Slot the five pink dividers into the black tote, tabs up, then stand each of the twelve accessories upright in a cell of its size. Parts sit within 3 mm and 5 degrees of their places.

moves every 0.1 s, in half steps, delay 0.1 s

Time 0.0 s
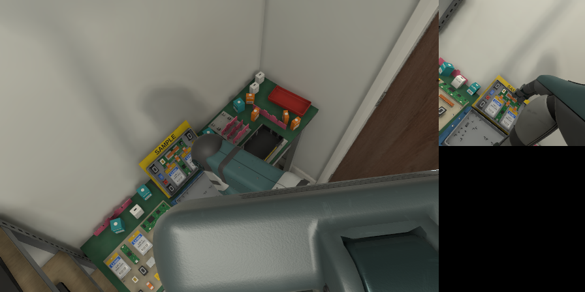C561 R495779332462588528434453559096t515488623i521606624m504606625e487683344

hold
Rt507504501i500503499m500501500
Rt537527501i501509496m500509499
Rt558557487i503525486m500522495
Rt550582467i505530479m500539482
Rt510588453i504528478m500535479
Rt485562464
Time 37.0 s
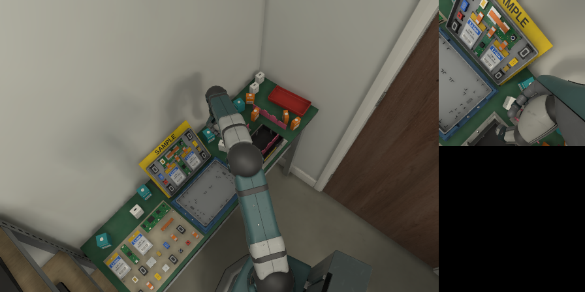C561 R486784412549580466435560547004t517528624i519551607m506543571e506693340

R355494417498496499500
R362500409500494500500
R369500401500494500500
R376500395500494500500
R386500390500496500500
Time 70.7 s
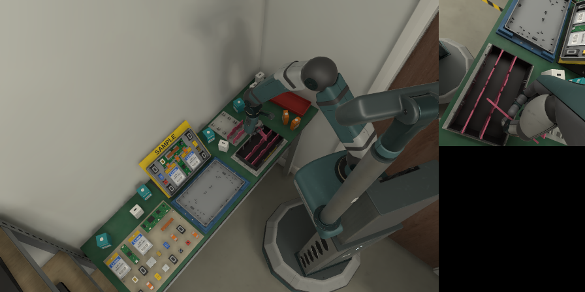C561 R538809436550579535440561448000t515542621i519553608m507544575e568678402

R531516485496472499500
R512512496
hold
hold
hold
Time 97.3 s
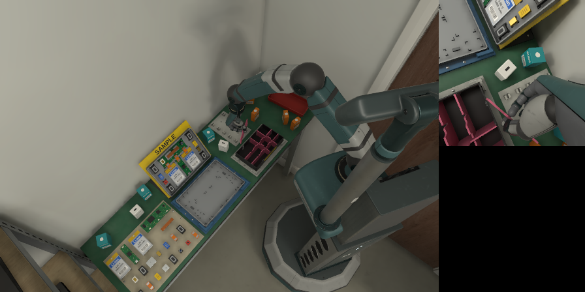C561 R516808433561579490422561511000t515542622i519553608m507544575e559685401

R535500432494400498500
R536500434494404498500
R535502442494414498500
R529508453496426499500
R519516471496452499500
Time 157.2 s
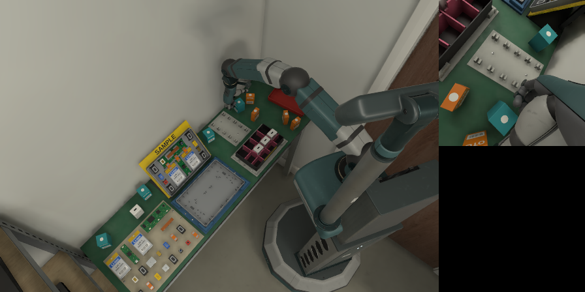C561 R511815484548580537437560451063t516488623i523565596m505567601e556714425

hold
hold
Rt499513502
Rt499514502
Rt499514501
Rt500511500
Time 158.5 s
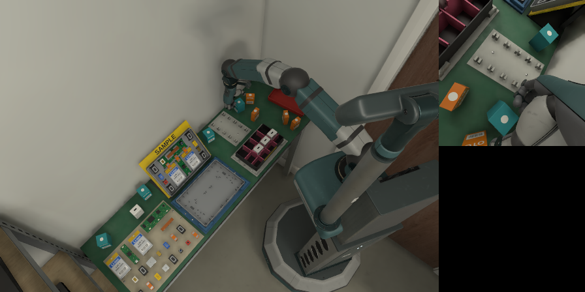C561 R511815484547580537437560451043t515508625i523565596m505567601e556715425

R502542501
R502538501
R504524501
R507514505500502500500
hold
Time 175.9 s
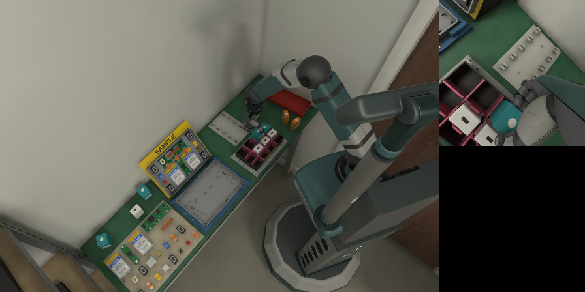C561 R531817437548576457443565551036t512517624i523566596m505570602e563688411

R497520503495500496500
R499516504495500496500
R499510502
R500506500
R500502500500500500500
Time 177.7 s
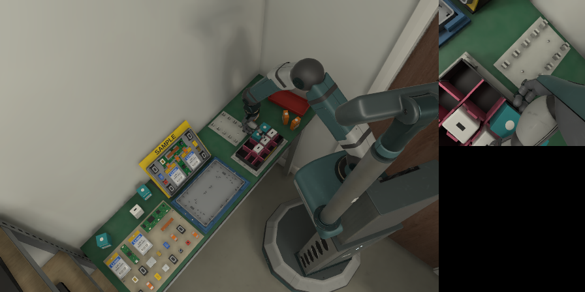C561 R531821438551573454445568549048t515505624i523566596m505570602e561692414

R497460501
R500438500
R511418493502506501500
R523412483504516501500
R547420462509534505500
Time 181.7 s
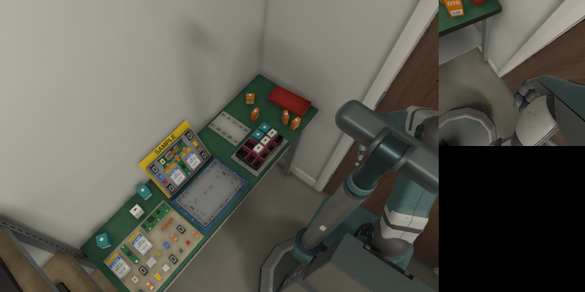C561 R628796391471580448539560570048t515505624i523566596m505570602e623668342

B492501513
R498500499 B483500526
R495498496 B475500542
B468499554
B462498565
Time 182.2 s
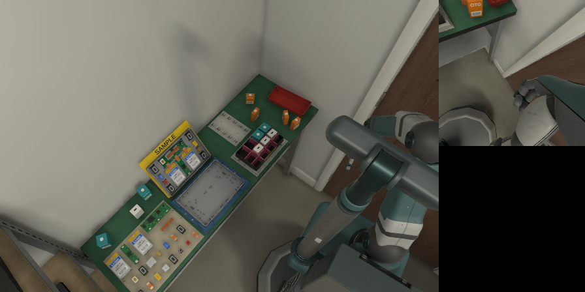C561 R612796385476580445532560573048t515505624i523566596m505570602e612668336

R498500499 B457497574
B453497579
B451496582
B449496585
B449495586
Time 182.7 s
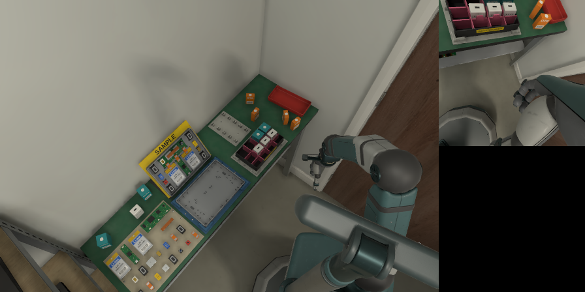C561 R573796363492580441510560579048t515505624i523566596m505570602e587668316

B450495582
B453496577
B457496568
B461497562
B466497552
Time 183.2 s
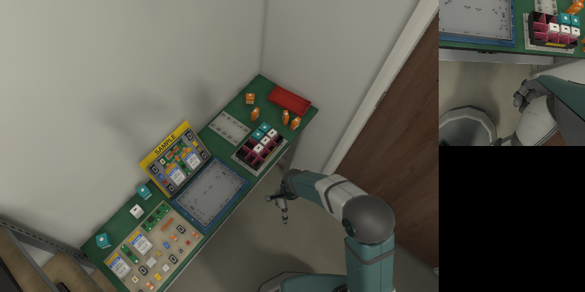C561 R542796331508580441489560579048t515505624i523566596m505570602e568668290

R502500501 B473498540
B481498529
B489499516
R503500503 B497499507
B504499508
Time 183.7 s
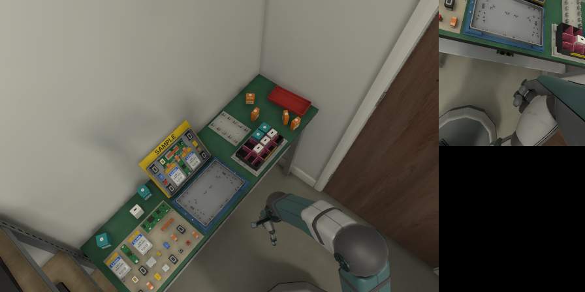C561 R534796318514580442481560578048t515505624i523566596m505570602e564668279

B510499518
B515499531
R497500501 B520500543
B525500554
R498500499 B529501562
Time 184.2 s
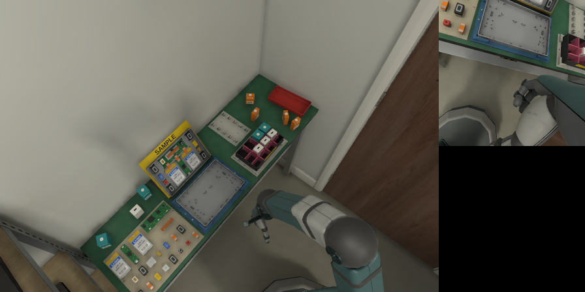C561 R524796320520580444473560576048t515505624i523566596m505570602e557668285

B533501571
B537502578
B539502583
B541503587
R498500499 B542503589
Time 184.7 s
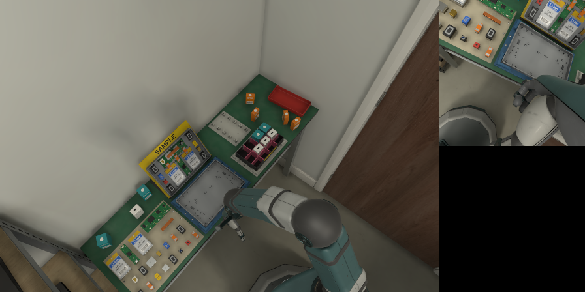C561 R499796320534580450455560566048t515505624i523566596m505570602e540668294

B543504590
B542504588
B541504585
B538503579
B536503573
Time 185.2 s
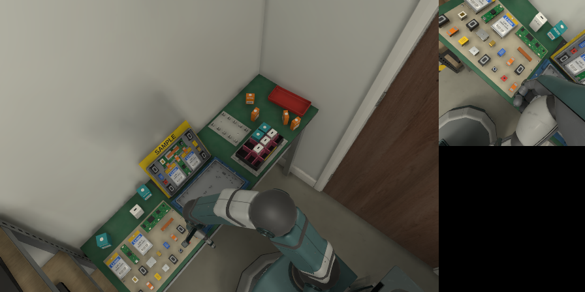C561 R471796311547580463437560550048t515505624i523566596m505570602e518668298

R502500501 B533503566
B529503559
B524502548
B519502536
B513501524
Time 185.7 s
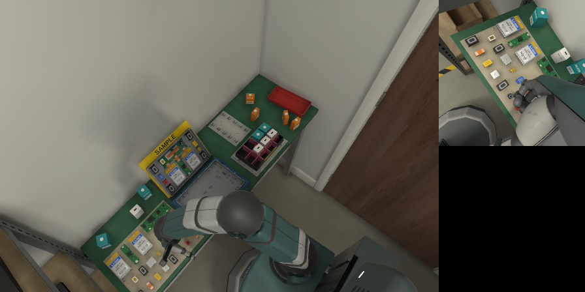C561 R455796300553580473429560536048t515505624i523566596m505570602e504668298

R501500503 B507501514
hold
hold
hold
hold
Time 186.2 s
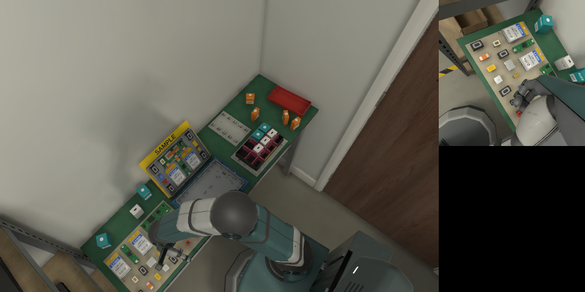C561 R453796299554580474428560535048t515505624i523566596m505570602e502668298

R493500508500502500500 B500500500
R481500519500504500500
R455500544500510500500
R429500570500514500500
R411500590500518500500
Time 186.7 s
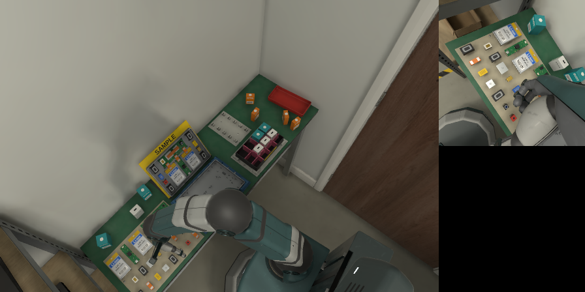C561 R444796308552580471430560539048t515505624i523566596m505570602e497672302

R402502597500518500500
R399510600500516500500
R399524600500514500500
R396546601499512502500
R397566599501512503500
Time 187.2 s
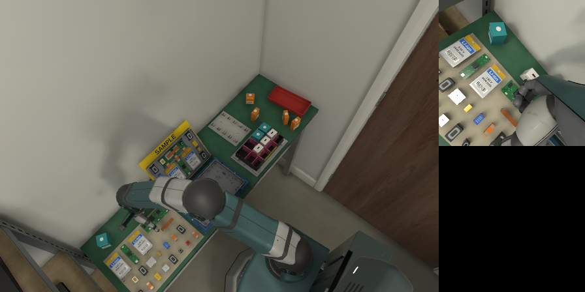C561 R418801333549579463437561548048t515505624i523566596m505570602e480690315

R406574592501510503500
R419568580501508503500
R442548556
R468528531
R486512510
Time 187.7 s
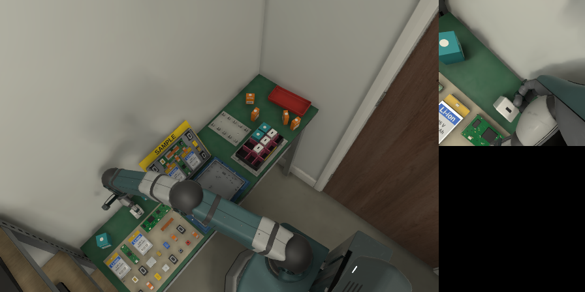C561 R400815351546580461440561552048t515505624i523566596m505570602e469718325

R495502502500502500500
R500500500500502500500
R500500500
hold
Rt500509500
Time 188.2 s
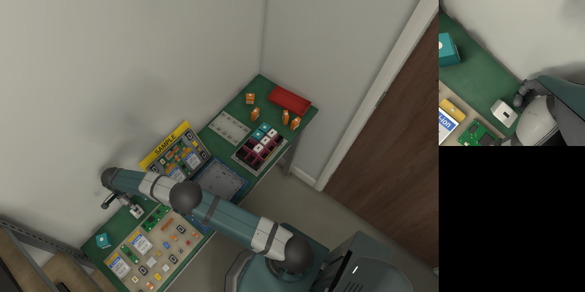C561 R399815351545580460440560552048t515505624i523566596m505570602e469719326

Rt499509500
Rt499509500
Rt500507500
Rt500506500
Rt501506500
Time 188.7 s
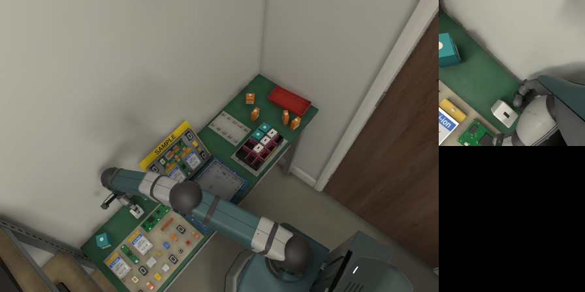C561 R399816351545580460440560552036t515517624i523566596m505570602e469719325

hold
hold
Rt500501500
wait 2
R501514498
R501528498
R501534498500502500500
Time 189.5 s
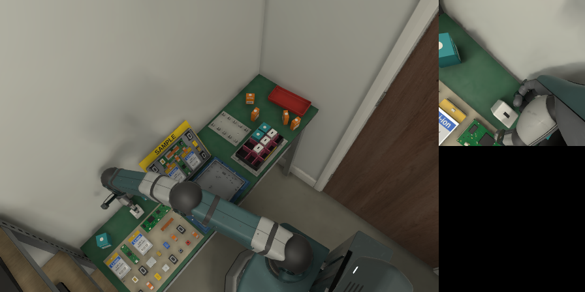C561 R400817351546580460440560552032t515521624i523566596m505570602e468721326

R500530500
R505522498
R506512496
hold
hold
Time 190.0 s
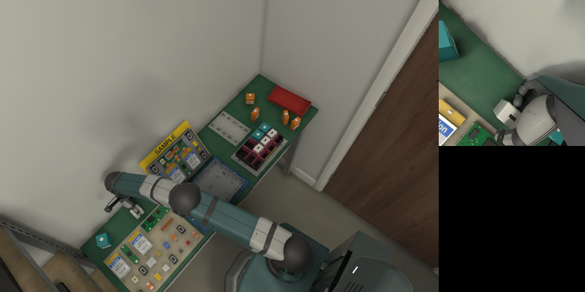C561 R400823350545580460440560553032t515521624i523566596m505570602e468723326

hold
Rt498503501
Rt498508499
Rt499510498
Rt501509498
Rt501509498
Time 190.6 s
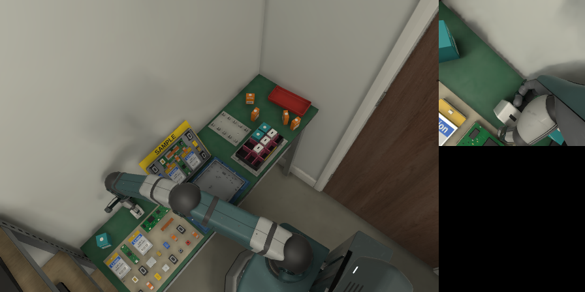C561 R400823350545580460440560553023t514530623i523566596m505570602e468723326

Rt502509497
hold
R500502500m500499500
Rt501507498
hold
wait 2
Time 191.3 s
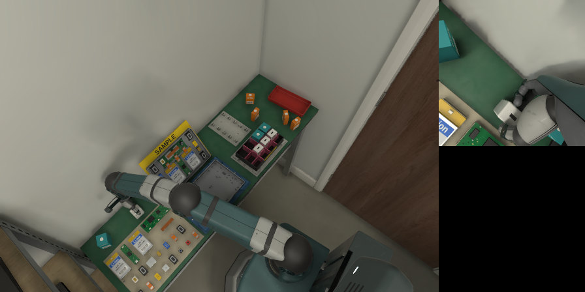C561 R400823350545580460440560553022t514532622i523567595m505571602e468723326

hold
R500500500
R500498500
R500496500
R500492500
R500486500
R500478500
R500454500
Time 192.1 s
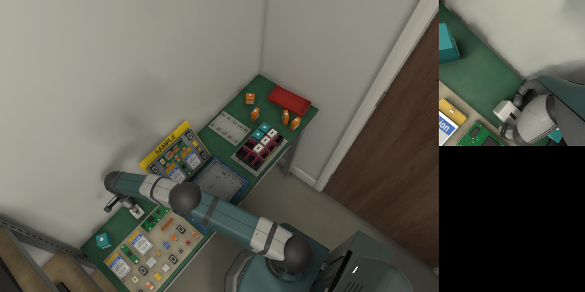C561 R400820350545580460440560553021t515533622i523566596m505572602e468721325

R500428500
R500408500
R502400501
R504396501500498500500
R511396506
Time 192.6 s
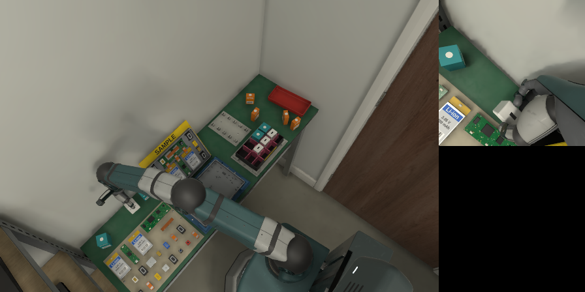C561 R400798350545580460440560553021t515533622i523566596m505572602e472707324

R536398517
R565408531498496499500
R596430547500492500500
R616456556500492500500
R627480560499494497500
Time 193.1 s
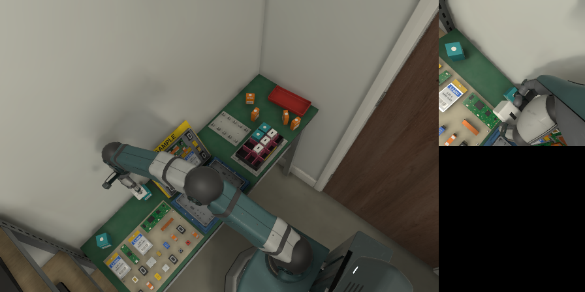C561 R419777359546581463437559551021t515533622i523566596m505572602e487687324

R629494560499494497500
R629500562
R629500562500498500500
R629500562
R627500562
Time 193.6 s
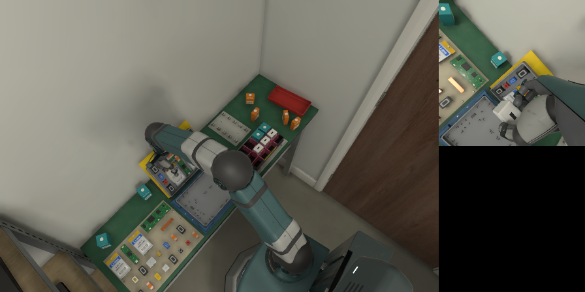C561 R453776375547580464436560549021t515533622i523566596m505572602e505676328

R627502562
R629504562500502500500
R629512562
R631526563500502500500
R629548562500504500500
